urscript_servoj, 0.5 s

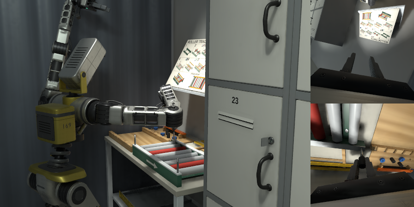R joints 84 58 -69 106 -102 95 -133, 485 -278 130, 29 -1 -96, 4 100 0, 19. L joints 168 -7 129 18 111 102 163, 312 44 757, 40 -87 -28, 88 45 -13, 41. Torso joints 356. Camera -979 -1347 551, 76 63 -16, 63 -77 -1
servoj([1.4621, 1.0174, -1.1987, 1.8530, -1.7747, 1.6570, -2.3160]) # right
rq_move(211) # right
servoj([2.9309, -0.1174, 2.2554, 0.3166, 1.9385, 1.7820, 2.8407]) # left
rq_move(161) # left
set_torso([0.356])

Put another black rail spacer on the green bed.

servoj([1.4421, 1.0274, -1.2061, 1.8532, -1.7885, 1.6328, -2.3238]) # right
rq_move(255) # right
servoj([2.9288, -0.1165, 2.2556, 0.3120, 1.9387, 1.7803, 2.8428]) # left
